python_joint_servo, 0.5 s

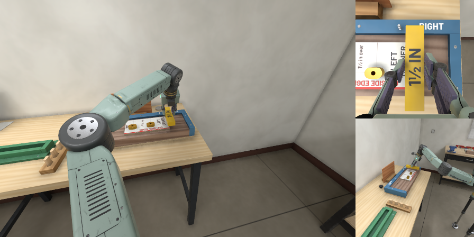R joints -22 109 84 74 92 84 -49, 892 -181 135, 43 -3 -90, -8 -100 0, 37. Torso joints 560. Base. Camera 242 -27 492, 82 -26 -52, -30 -95 0
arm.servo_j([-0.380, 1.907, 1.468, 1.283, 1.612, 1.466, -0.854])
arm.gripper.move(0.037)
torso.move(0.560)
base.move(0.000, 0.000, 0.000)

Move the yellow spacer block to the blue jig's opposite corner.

arm.servo_j([-0.219, 1.898, 1.516, 1.208, 1.641, 1.463, -0.931])
arm.gripper.move(0.000)
